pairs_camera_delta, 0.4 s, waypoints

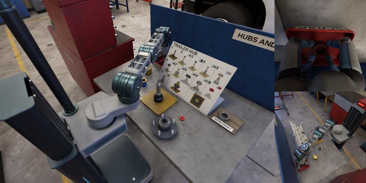R 227 -245 1235, 14 64 75, 6 -77 64, 56, tips 0 -37 156, 37 0 157, 0 38 157, -37 0 157. Base. Camera 742, -8 -71 -70

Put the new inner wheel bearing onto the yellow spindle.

position x=+0 y=-4 z=-4 grip=+17 thumb thumb_x=+0 thumb_y=-9 thumb_z=+0 index index_x=+9 index_y=+0 index_z=+0 middle middle_x=+0 middle_y=+9 middle_z=+0 ring ring_x=-9 ring_y=+0 ring_z=+0 | base forward=+0 left=+0 turn_left=+0.0
